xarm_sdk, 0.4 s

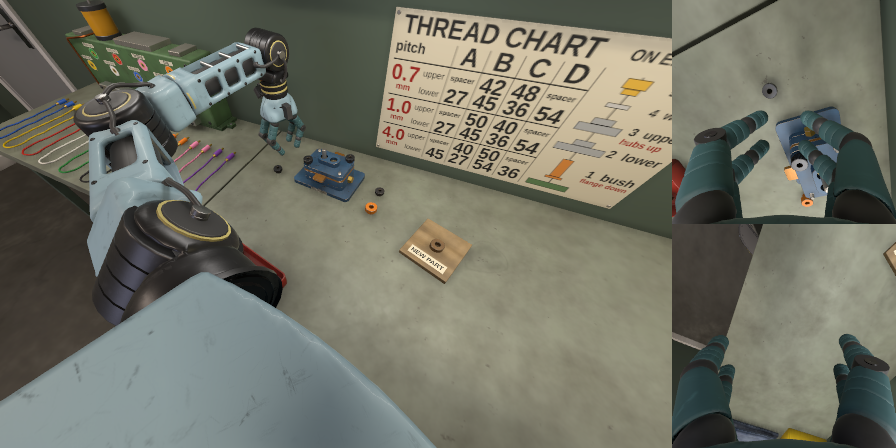R 376 -249 270, -1 0 -100, 66 75 -1, 112, tips 19 -66 131, 19 66 131, -19 66 131, -19 -66 131. L 407 582 103, 0 -1 -100, 100 -1 0, 33, tips 19 25 131, 19 -24 131, -19 -24 131, -19 25 131. Base. Head 47 52. Camera 103 56 515, 42 44 -79, 73 -68 0
right.set_servo_cartesian([375.6, -248.9, 269.6, -179.7, -0.8, 139.0])
right.set_gripper_position(850)
right.move_thumb(18.6, -65.9, 131.1)
right.move_index(18.6, 65.7, 131.2)
right.move_middle(-18.6, 65.7, 131.2)
right.move_ring(-18.6, -65.7, 131.2)
left.set_servo_cartesian([406.8, 581.6, 102.8, 179.9, 0.4, 89.3])
left.set_gripper_position(251)
left.move_thumb(18.9, 24.8, 131.1)
left.move_index(18.6, -24.3, 130.8)
left.move_middle(-18.6, -24.4, 130.8)
left.move_ring(-18.6, 24.6, 131.3)
base.move(0.0, 0.0, 0.0)
head.move(46.8, 52.5)

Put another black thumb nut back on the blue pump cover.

right.set_servo_cartesian([375.6, -249.1, 269.6, -179.6, -0.8, 139.0])
left.set_servo_cartesian([402.9, 604.7, 75.2, 180.1, 0.0, 148.9])
left.set_gripper_position(252)
left.move_thumb(18.9, 24.1, 130.4)
left.move_index(18.6, -24.2, 130.8)
left.move_middle(-18.6, -24.3, 130.8)
left.move_ring(-18.6, 24.0, 130.8)
base.move(-0.1, -0.1, 0.0)
